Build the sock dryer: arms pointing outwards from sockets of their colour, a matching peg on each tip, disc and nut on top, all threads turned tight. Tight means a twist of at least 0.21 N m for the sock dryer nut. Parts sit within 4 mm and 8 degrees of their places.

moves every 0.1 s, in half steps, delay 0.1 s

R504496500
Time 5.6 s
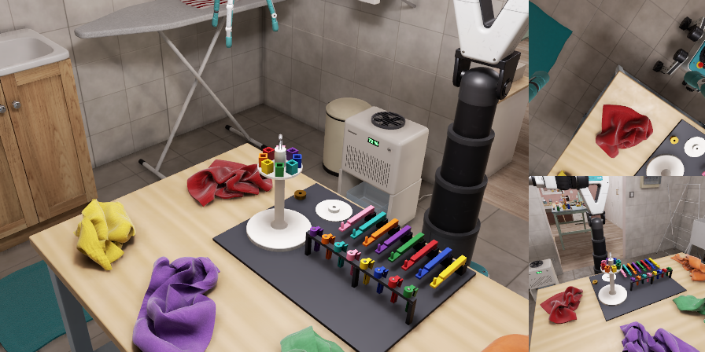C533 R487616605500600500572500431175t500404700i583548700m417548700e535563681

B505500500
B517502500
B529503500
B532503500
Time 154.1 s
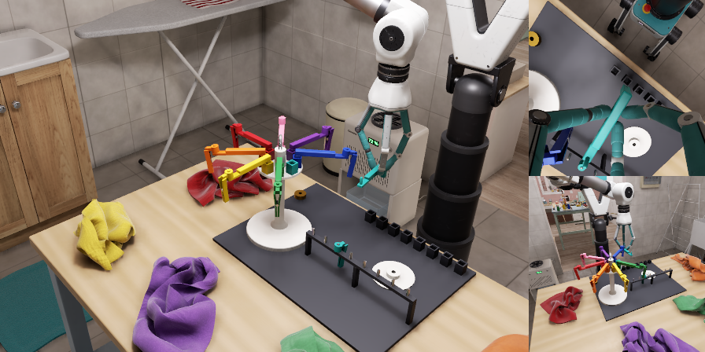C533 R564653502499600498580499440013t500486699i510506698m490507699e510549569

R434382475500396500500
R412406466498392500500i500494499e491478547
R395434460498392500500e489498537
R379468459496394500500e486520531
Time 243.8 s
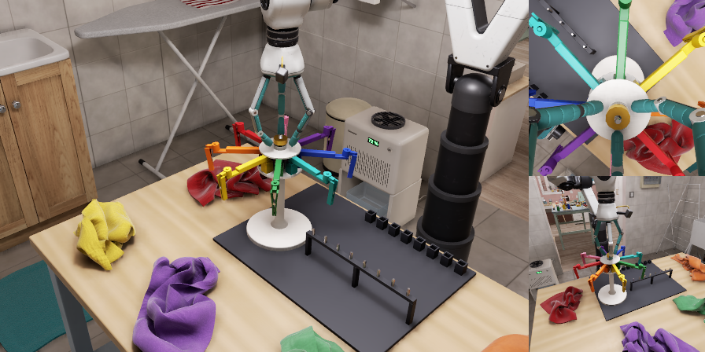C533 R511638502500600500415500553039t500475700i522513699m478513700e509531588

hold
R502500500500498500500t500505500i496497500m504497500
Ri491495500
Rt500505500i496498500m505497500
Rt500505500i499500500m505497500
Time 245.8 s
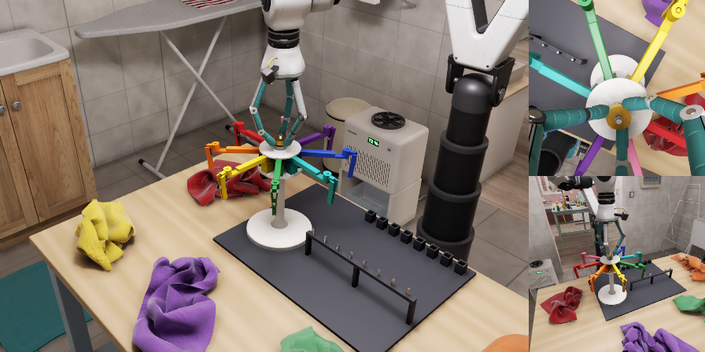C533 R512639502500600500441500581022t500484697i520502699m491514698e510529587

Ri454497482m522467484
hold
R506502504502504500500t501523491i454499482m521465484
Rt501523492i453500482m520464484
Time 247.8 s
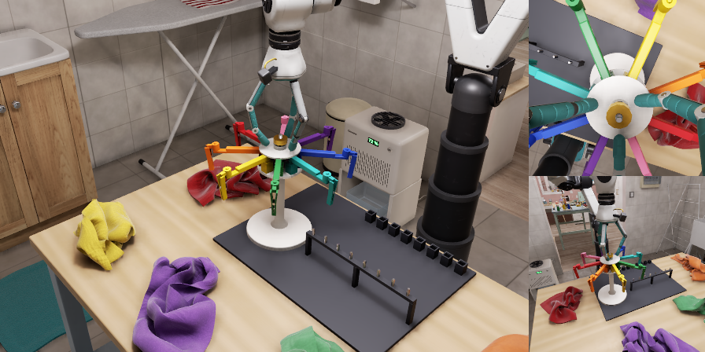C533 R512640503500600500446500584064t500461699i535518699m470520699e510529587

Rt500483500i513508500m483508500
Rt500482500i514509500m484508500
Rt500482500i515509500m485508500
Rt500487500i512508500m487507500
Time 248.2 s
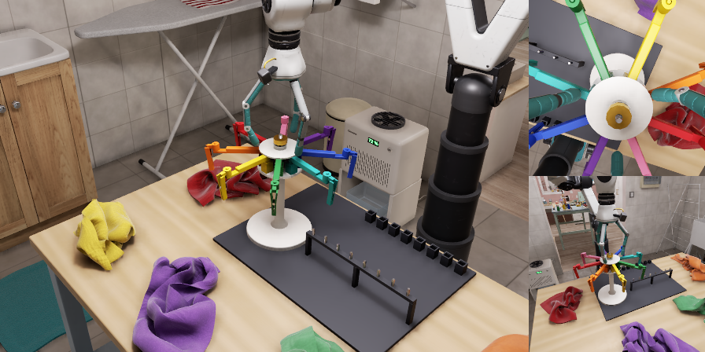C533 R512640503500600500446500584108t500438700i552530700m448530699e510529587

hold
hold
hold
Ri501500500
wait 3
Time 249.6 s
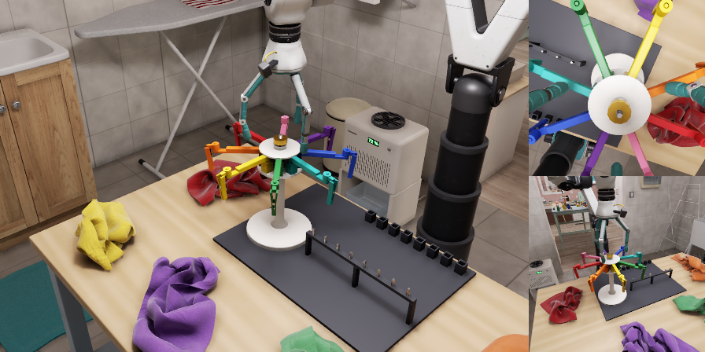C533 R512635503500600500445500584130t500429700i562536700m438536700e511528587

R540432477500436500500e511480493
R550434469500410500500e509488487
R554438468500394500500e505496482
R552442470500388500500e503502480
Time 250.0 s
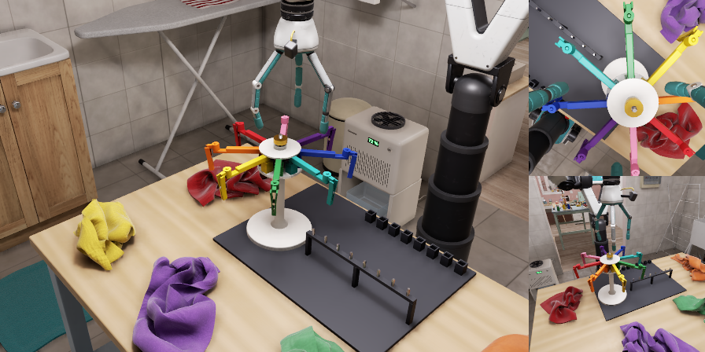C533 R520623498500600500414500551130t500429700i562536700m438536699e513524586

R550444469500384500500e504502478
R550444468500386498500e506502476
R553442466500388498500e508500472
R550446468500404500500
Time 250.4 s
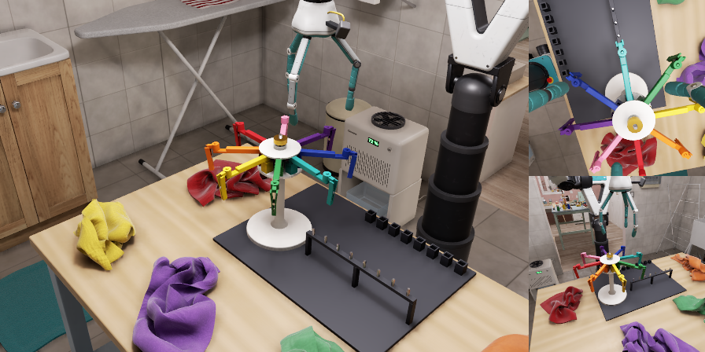C533 R528614493500600500401500486130t500429700i562536700m438536699e514524582

R544450473500426500500
R535464480500454500500
R521478489500476500500
hold
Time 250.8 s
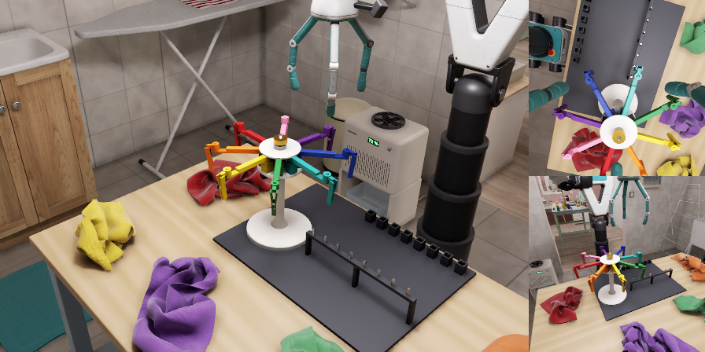C533 R534608489500600500411500454130t500429700i562536700m438536699e516523579

hold
hold
R510512505500482500500t500502500i498499500m502499500
R515526509500464500500t500508500i493496500m507496500
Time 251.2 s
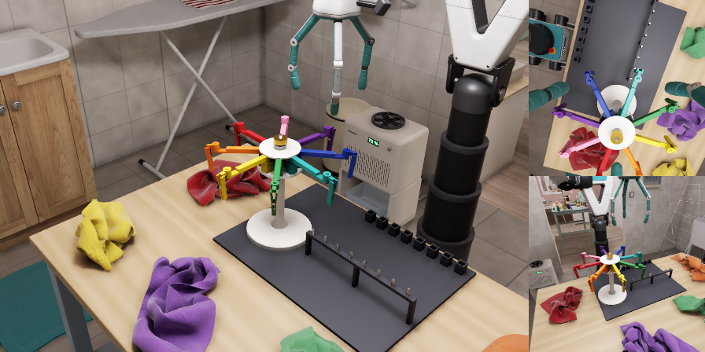C533 R534607489500600500413500452130t500429700i562536700m438536699e516523578

R519538513500442500500t500512500i490494500m510494500
R517540513500430500500t500512500i490494500m511494500e484530505
R517538513500422500500t500512500i490494500m511494500
R517534511500420500500t500512500i490494500m511494500
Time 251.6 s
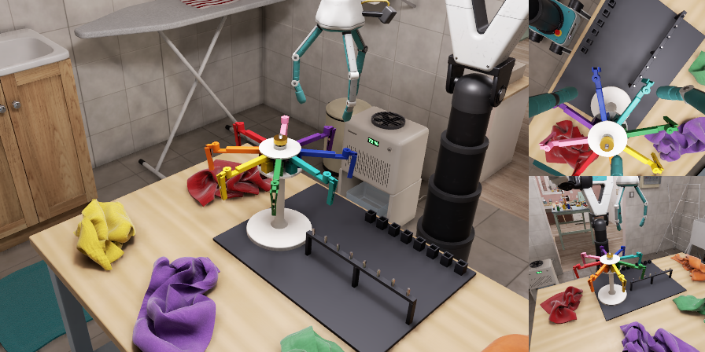C533 R536614491500600500438500421101t500444700i549528700m451528699e513528579

R517532511500418500500t500512500i490494500m510494500
R515530509500418500500t500512500i490494500m510494500e486530503
R515530511500418500500t500512500i490494500m510494500e488528503
R515528509500418500500t500512500i489494500m510494500e490526503
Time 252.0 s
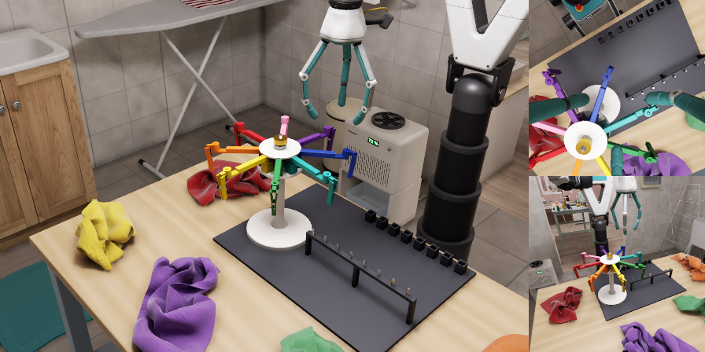C533 R538619493500600500476500403074t500458700i538522700m462522699e511532579

R515528509500418500500t500512500i489494500m510494500
R515526509500418500500t500505500i489494500m510494500
R515528509500418500500t500505500i495498500m504498500
R515528509500418500500t500503500i496498500m504498500
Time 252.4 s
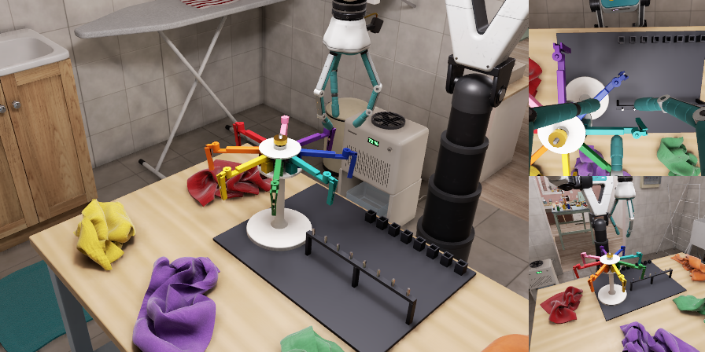C533 R540624494500600500524500403046t500470700i525514700m475515700e509537579

R513528511500418500500t500507498i494496498m506497498e492524503
R513528511500418500500t500502500i499499500m502499500
R513530511500418502500
R515532511500418500500t500498501
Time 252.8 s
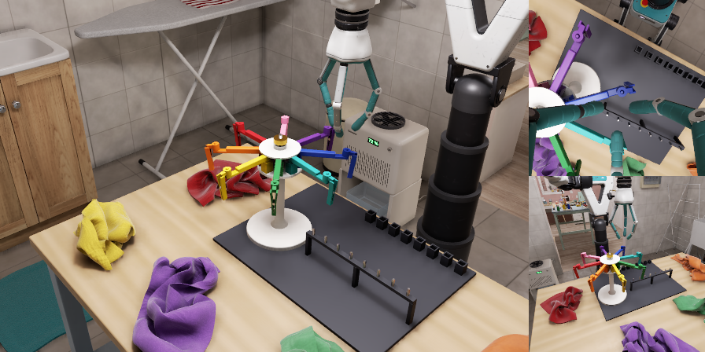C533 R542630496500600500567500426037t500475699i521512699m478513699e508541579

R515532509500420500500e492526503
R517534511500424500500e494524502
R515532509500438502500
R513528509500454500500
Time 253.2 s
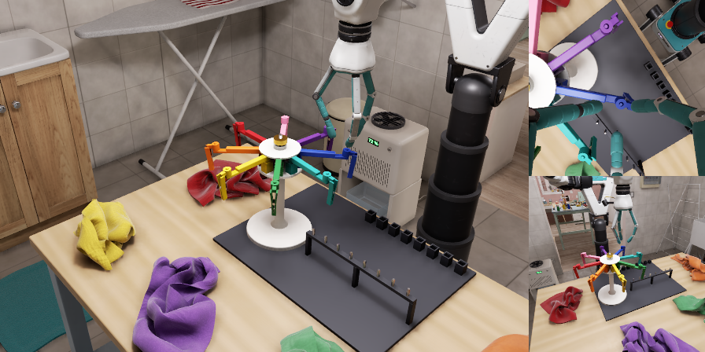C533 R545636498500600500595500468040t500474700i523513699m477513699e507546579

R510516507500472500500
hold
hold
hold
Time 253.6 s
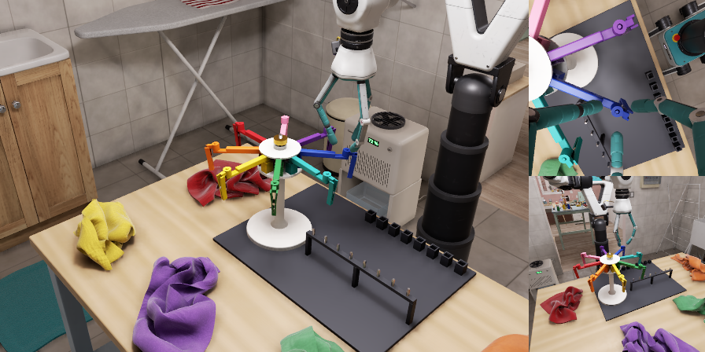C533 R545639499500600500598500480040t500474700i523513699m477513699e506548579

hold
R502512500t500503500i498499500m502499500
R502524500t500509500i493496500m507496500
R504530500t500512500i490494500m510494500
R504528500t500507500i494497500m506497500
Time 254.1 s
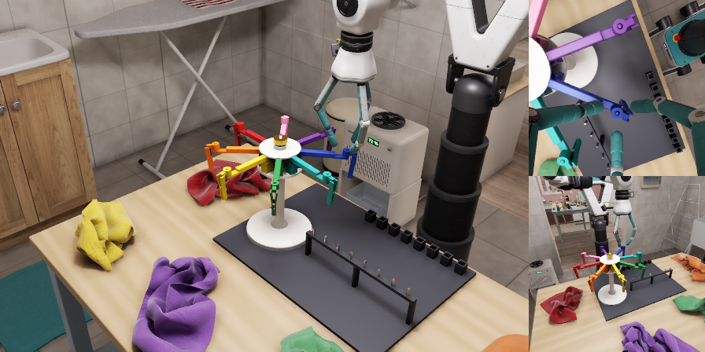C533 R545641499500600500598500480030t500480700i519511700m481511699e506550579

R504518500t500505498i494496498m506496498
Rt500502500i498499500m501499500
Rt500502500i498499500m502499500
Rt500504499i495497499m505497499
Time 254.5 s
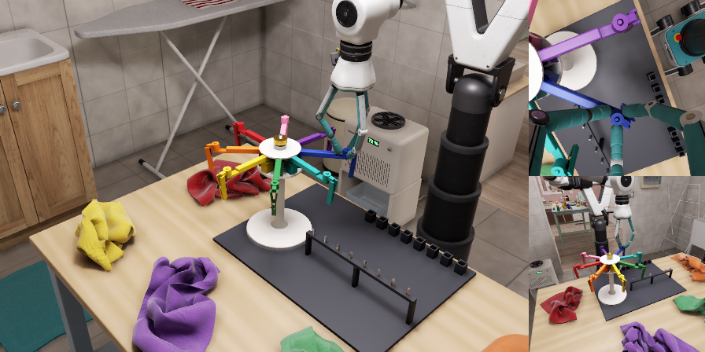C533 R545644499500600500598500480015t500486699i512507698m488507698e506551579

Rt500505498i494497498m506497498
Rt500505498i494497498m506497498
hold
Rt500504499
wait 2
R504498498502492506500
R506498498503482512500
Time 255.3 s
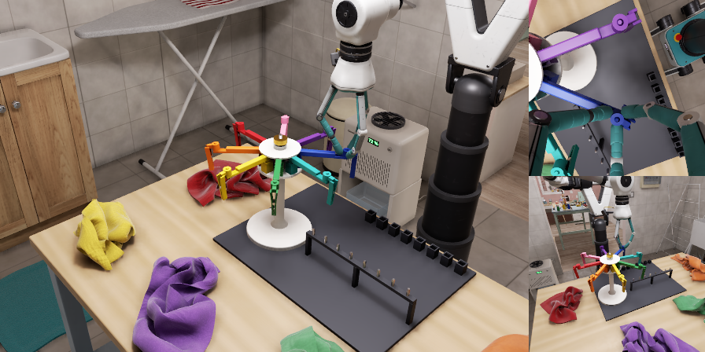C533 R545644499500600500598500480012t500488699i511506699m489506699e506551579

R508498499505476516500
R508498499505476518500
hold
hold
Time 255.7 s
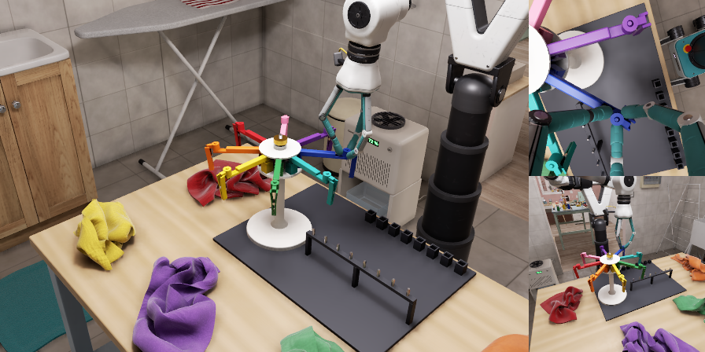C533 R545645499491600502599509493012t500488699i511506699m489506699e508549574

R504498500500498502500
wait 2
Rt500502499i498498499m502498499
Rt500501500i500500501m500500501
Rt500499500i501501500m499501500
R502498500t500499500i501501500m499501500
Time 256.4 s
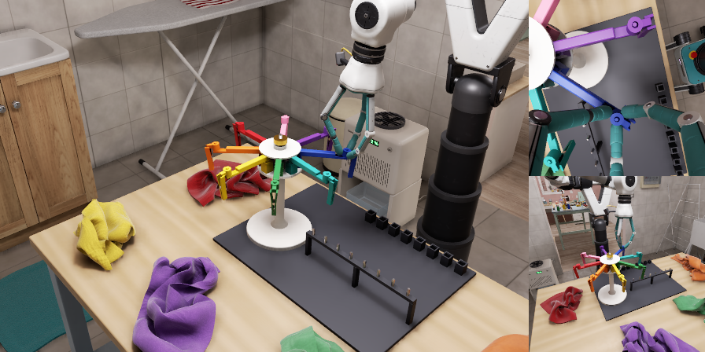C533 R545645499489599502599511494014t500487699i511507699m489506699e508549573

Rt500499500
hold
hold
R504492500t500494500i505503500m495503500e500492504
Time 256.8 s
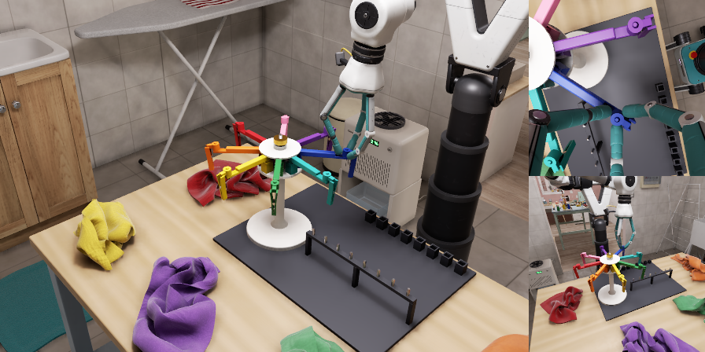C533 R545645499489599502599511494016t500486699i512507699m488507699e508549573

R504484500t500488500i511506500m490506500e502486504
R504472500t500483501i515508501m485509501
R502460502500502500500t500482501i516509501m484509501
R495444510498516500500t500482500i516509500m484509500
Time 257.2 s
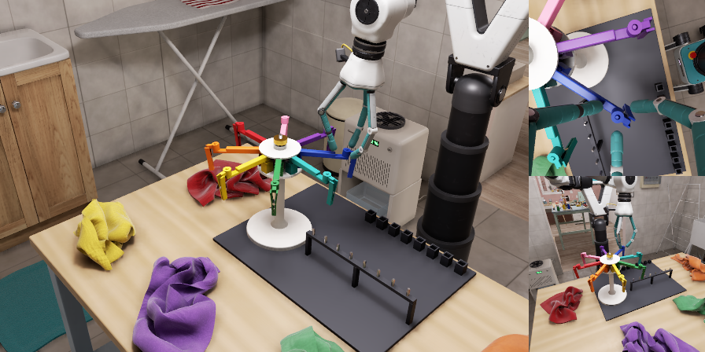C533 R545642499489599502599511494044t500471699i524514700m476514699e508547574

R486434521496536498500t500483500i516509500m484509500
R480428533492564497500t500483500i516509500m484509500
R477428538492586495500t500483500i515509500m484509500e491466568
R477432538492600495500t500483500i515509500m485509500e493466568
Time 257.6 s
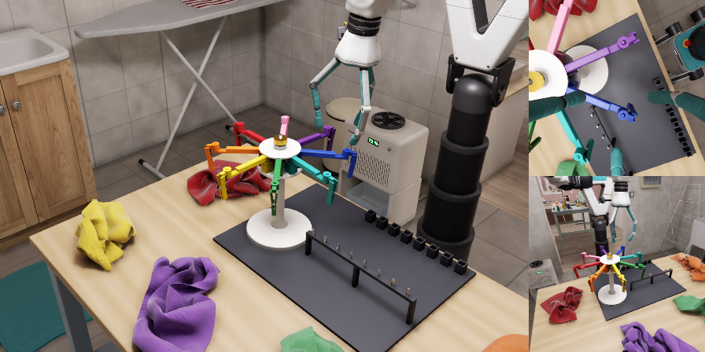C533 R543631503491600501595509470090t500448700i544525700m456526700e507543580

R477436534492606493500t500483500i515509500m485509500e497468564
R477438534492608493500e499472564
R477436534494608494500e499472568
R475434538496602494500e501472566
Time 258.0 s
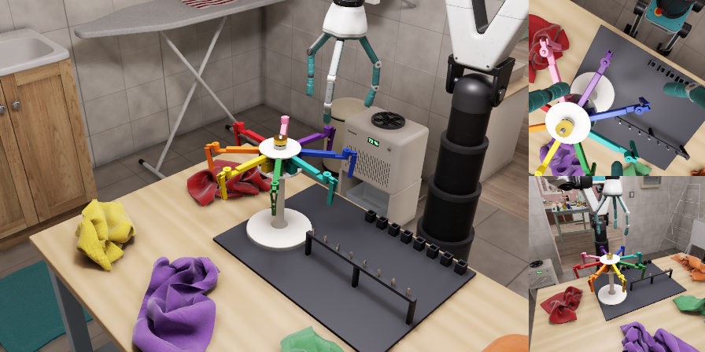C533 R538619510496600500553502415129t500429700i561535700m439536700e507535593

R475434538496592494500e503476564
R480440533498572496500e504480556
R484450527500550496500e505486544
R491468517
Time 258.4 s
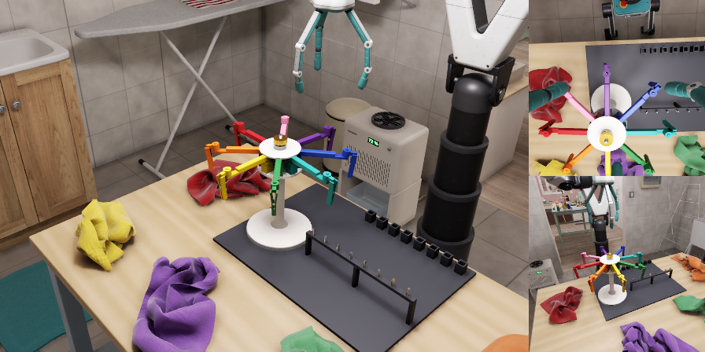C533 R534610515499600500513500401130t500429700i562536700m438536700e507532601

hold
R502494502500504500500
hold
hold
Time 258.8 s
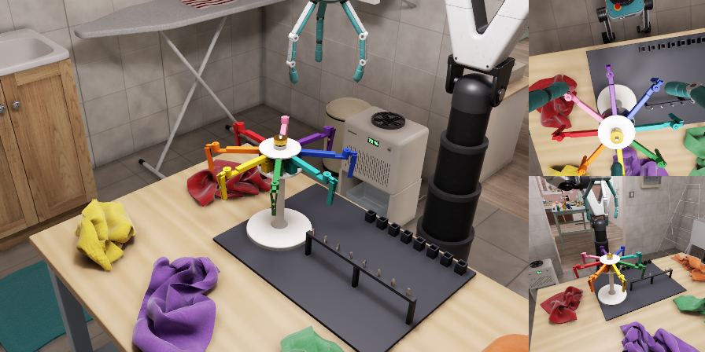C533 R533607516500600500504500400130t500429700i562536700m438536700e508531604

hold
R495512508500512500500t500505500i496498500m504498500
R487528517500526500500t500510500i492495500m509495500
R478542527500540500500t500511500i491495500m509494500
R476546530500550502500t500511500i491495500m509494500
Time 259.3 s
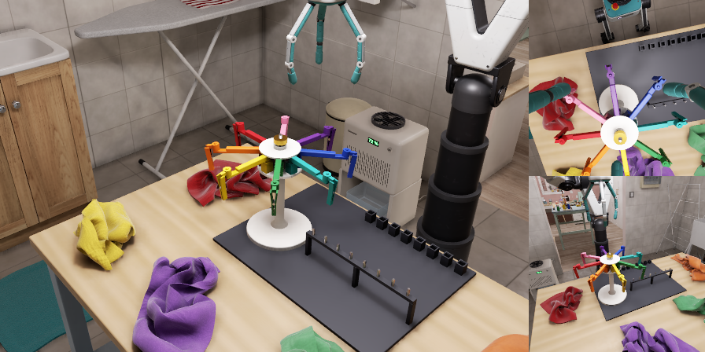C533 R532609518500600500498500400121t500434700i558533700m442534700e508532606

R476546530500556502500t500511500i490495500m510494500
R478542529500558500500t500512500i490494500m510495500e495518536
R480540527500558500500t500512500i490494500m510494500
R480540527500558500500t500512500i490494500m510494500
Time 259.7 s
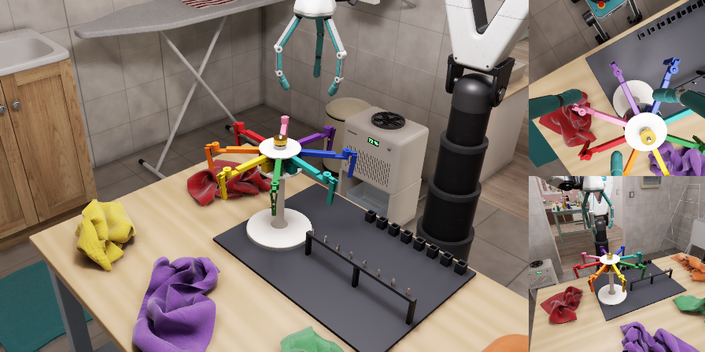C533 R527618523500600500464500407088t500451700i544526700m456525700e506536612

R480540527500558500500t500512500i490494500m510494500
R480540527500558500500t500512500i489494500m511494500
R480540527500558502500t500512500i489494500m511494500
R480540527500558502500t500506500i490494500m510494500
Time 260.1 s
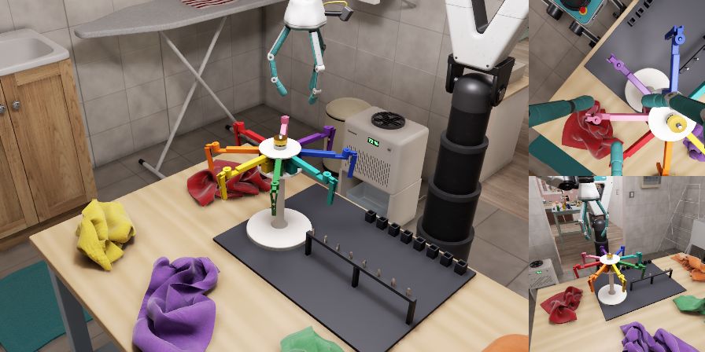C533 R523625527501600500437500422062t500464700i533519700m467519700e506539616

R480540527500554500500t500505500i495497500m505497500e500520532
R480538527500550500500t500503499i497498499m503499499
R482532523500542500500t500508498i493496498m507496498
R484528521500536502500t500501500i499499500m501499500
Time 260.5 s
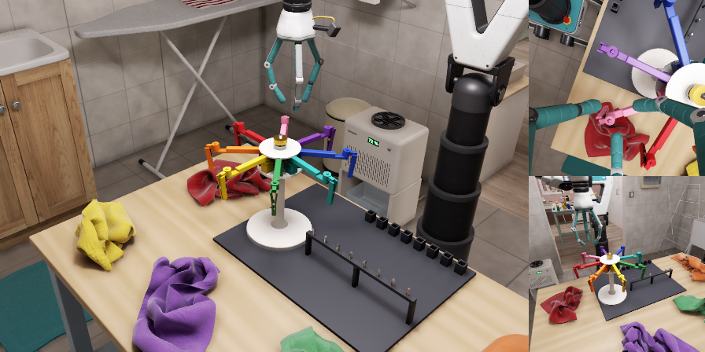C533 R519633532500600500414500449042t500473699i524514699m477514699e505543622

R489526517500528502500
R491522515500522502500
R493518514500516500500m499501500
R495514512500512500500
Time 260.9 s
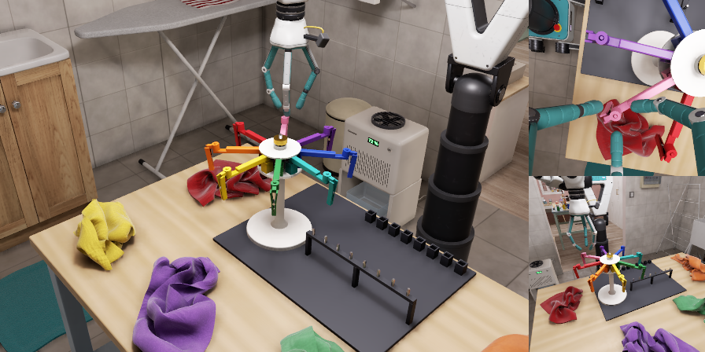C533 R516637535500600500407500463039t500474700i523513700m478513700e505545624

R497508508
hold
hold
hold
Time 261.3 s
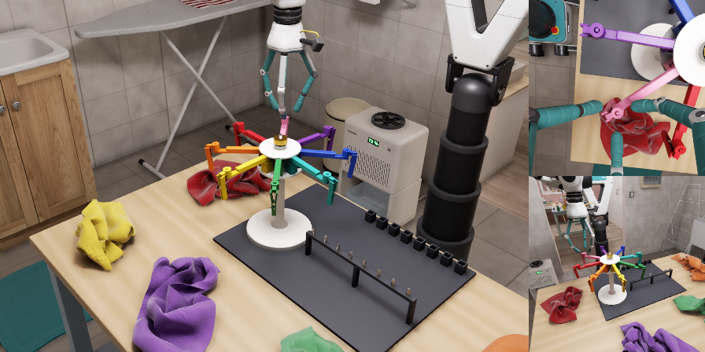C533 R515639537500600500405500468040t500474700i523513700m477513699e505547626

R502510500500498500500t500503500i497498500m502499500
R500522500t500509500i492496500m507496500
R500530500t500512500i489494500m510494500
R500526500500498500500t500506500i495497500m506497500
R504518500t500505498i493496498m506497498
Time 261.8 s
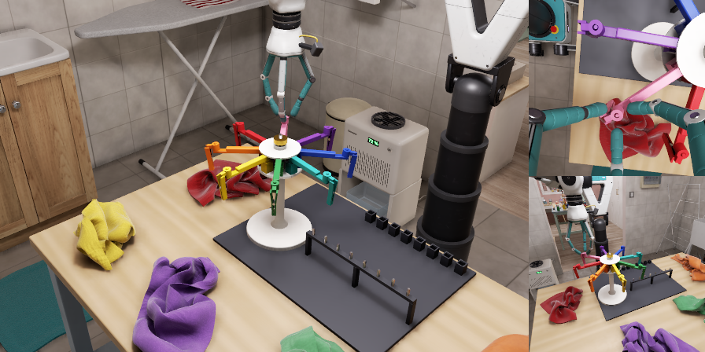C533 R515643537500600500405500467021t500484700i514508700m485509699e505549625

Rt500502500i498499500m501499500
R504500500t500502500i498499500m502499500
Rt500503499i495497498m504497499
Ri496498498m504498499
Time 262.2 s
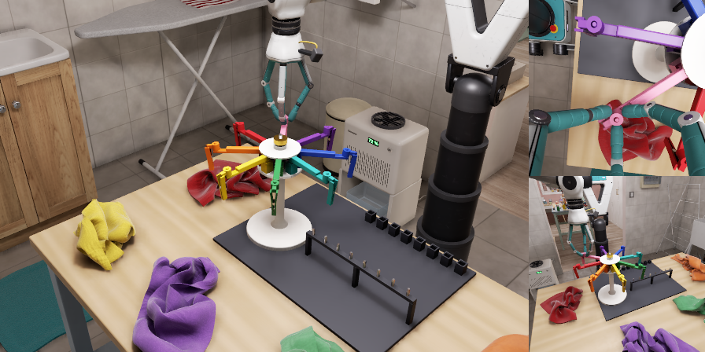C533 R515645537500600500406500467015t500486699i512507699m487507699e505549625

Rt500503499i495497498m504498499
hold
hold
R504498502494498502500m503498499
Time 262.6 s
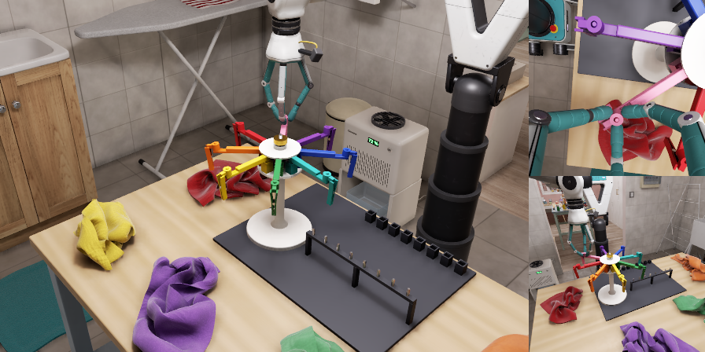C533 R515644537500600500406500467013t500488699i511506699m489507699e505549625

R502500502488494503500
R504500506484492503500
R502498506484492503500
R504498504488494503500
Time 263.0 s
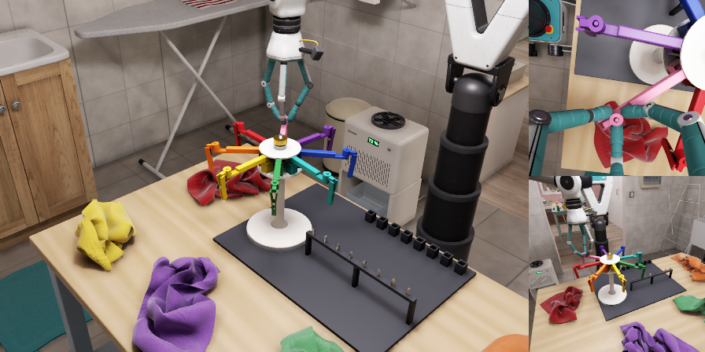C533 R515645537499600493407497464013t500487699i511506699m489506699e506552631

hold
hold
hold
hold
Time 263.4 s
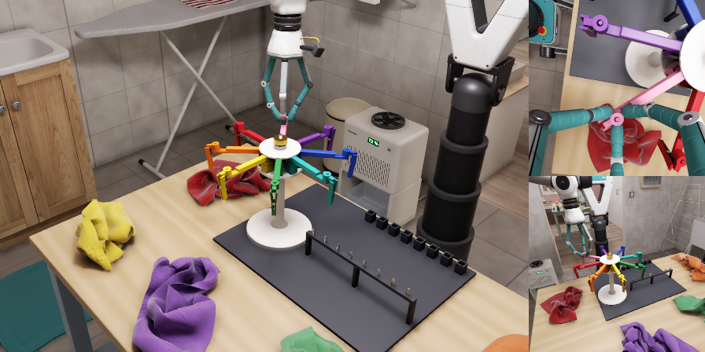C533 R514645537498599489408494462013t500488699i511506699m489506699e506553633

Rt500501500i498499500m502499500
Rt500500501i500500501m500500501
Rt500499500i501500500m499500500
Ri501500499m499501499
R502498498t500499499
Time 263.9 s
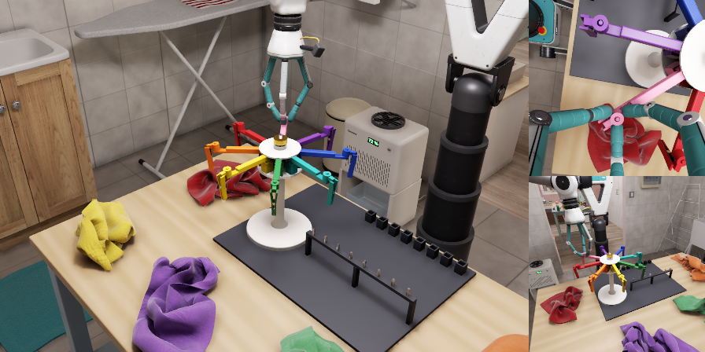C533 R514645537498599489408494462014t500487699i512507700m489507699e506553634

hold
hold
Ri500501500m499500500
R504498500t500499501i501501501m499500501
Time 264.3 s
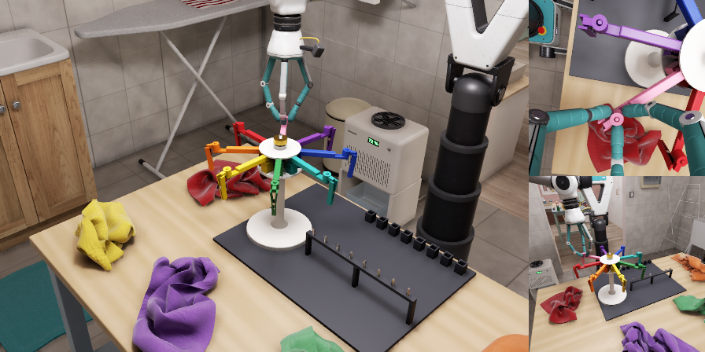C533 R514645537498599489408494462016t500486698i512507699m488507698e506553633

Rm498500501
Rt500498501m499501501
R504496500t500496500i504502500m496502500
R504492500t500490500i510505500m492505500
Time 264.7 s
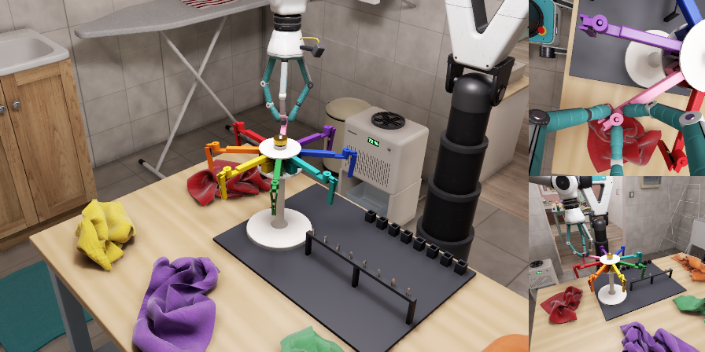C533 R514645537498599489408494462018t500485699i513508699m487508699e506553633

R502484500t500486500i517509500m487507500
R502472498t500483500i523513500m485508500
R504462496500496500500t500483500i525515499m485509500e505484508
R513448489502486502500t500483500i515509500m485509500
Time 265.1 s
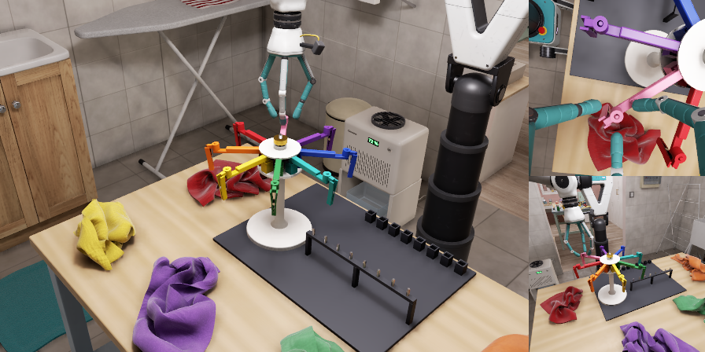C533 R514643537498599489408494462050t500469699i529516699m474515699e506552634

R522438479504470502500t500483500i510506500m485509500
R534430466506444504500t500483500i509505501m484509500
R541428457508422505500t500483500i512507500m484509500
R545426453510406507500t500483500i514508500m484509500e498448438
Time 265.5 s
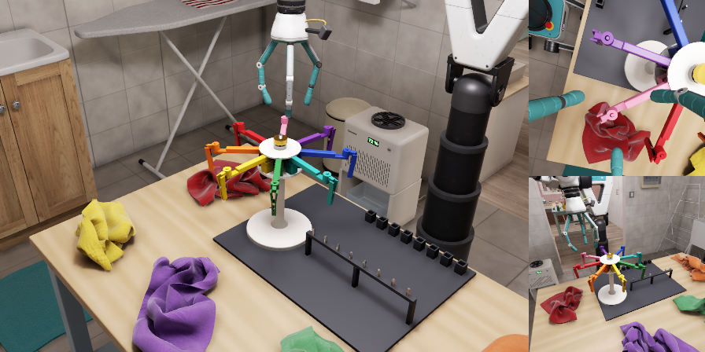C533 R517633534499599490415494448094t500447700i547527699m455526700e506547630

R548426451510400505500t500488500i511506500m489507500e501446432
R550422449510400505500t500493500
R550422449510404503500
R545426453508416501500i501501500m499500500
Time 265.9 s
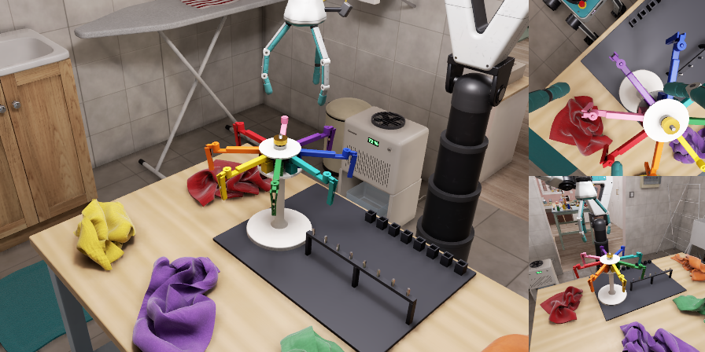C533 R524621526499600495456495410128t500429700i561535699m439535700e506537618

R541436459506432500500
R534448466504452500500
R528460474504470500500
R517474485502484500500
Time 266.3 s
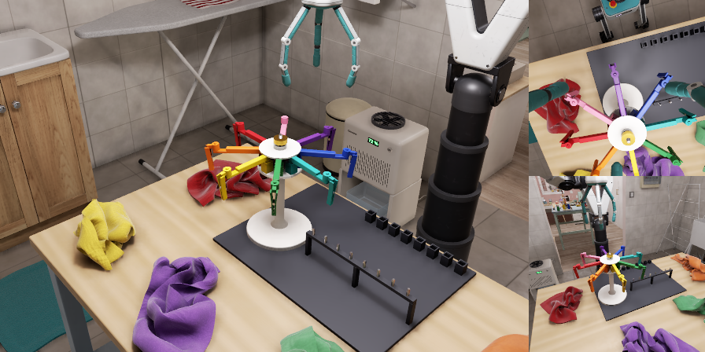C533 R532609518500600499501499400130t500429700i562536699m438535700e508531606

hold
hold
hold
R504498500
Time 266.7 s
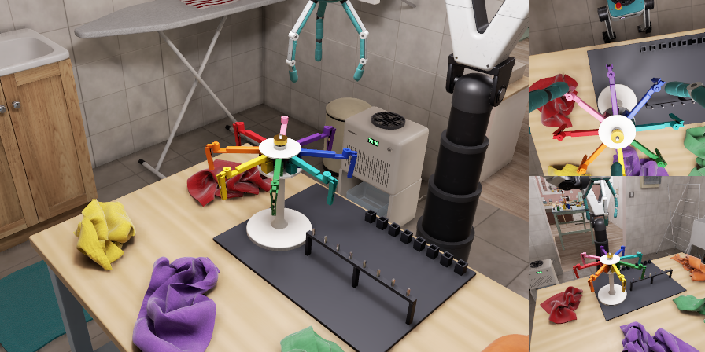C533 R533607517500600500505500400130t500429700i562536699m438535700e508530605

Re502496506
hold
hold
hold
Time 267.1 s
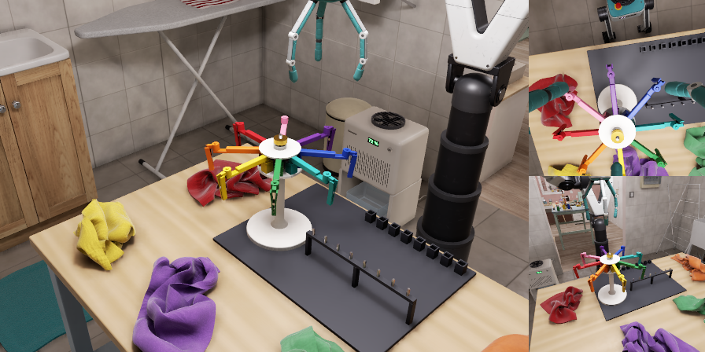C533 R533607517500600500505500400130t500429700i562536699m438535700e508529605

hold
hold
hold
hold
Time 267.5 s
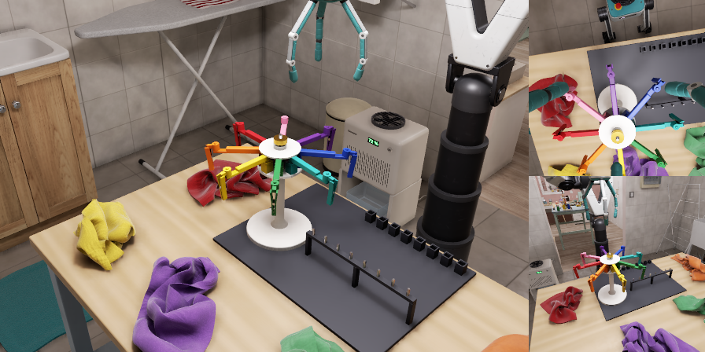C533 R533607517500600500505500400130t500429700i562536699m438535700e509529605

hold
hold
hold
hold
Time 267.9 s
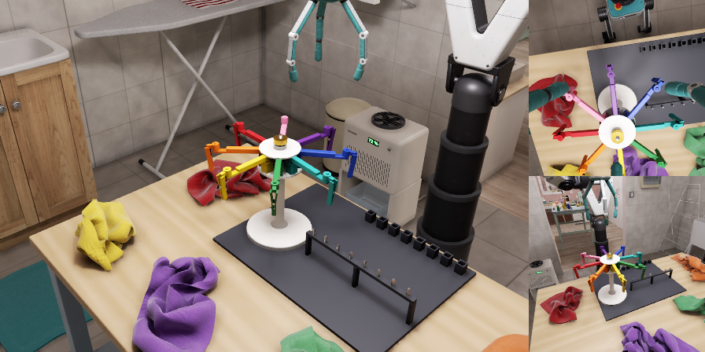C533 R533607517500600500505500400130t500429700i562536699m438535700e509529605

done
